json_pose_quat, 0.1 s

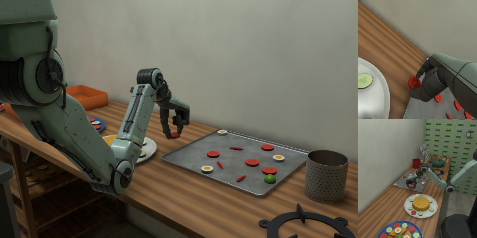R 704 47 71, 1 0 -100, 98 -21 1, 22, tips 19 28 148, 20 85 150, 8 52 83, -13 50 73. Base. Camera -354 -586 547, 82 47 -33, 49 -87 -4
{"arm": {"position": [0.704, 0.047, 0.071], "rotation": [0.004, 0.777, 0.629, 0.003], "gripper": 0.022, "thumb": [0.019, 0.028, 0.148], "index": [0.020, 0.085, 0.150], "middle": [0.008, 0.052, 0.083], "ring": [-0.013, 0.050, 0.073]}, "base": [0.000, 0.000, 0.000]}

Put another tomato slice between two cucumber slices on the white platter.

{"arm": {"position": [0.676, 0.091, 0.079], "rotation": [0.001, 0.743, 0.669, 0.000], "gripper": 0.007, "thumb": [0.020, 0.032, 0.148], "index": [0.021, 0.081, 0.149], "middle": [0.008, 0.052, 0.082], "ring": [-0.013, 0.049, 0.074]}}
